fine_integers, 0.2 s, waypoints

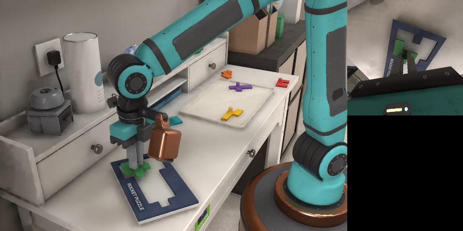R 447 488 50, 0 0 -100, -15 -99 0, 11. Camera 18 1093 558, 42 -78 -46, -89 -46 -1
44722,48770,4998,31306,-2338,9,1147

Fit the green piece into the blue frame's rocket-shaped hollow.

44688,48766,4251,31310,-2341,10,0
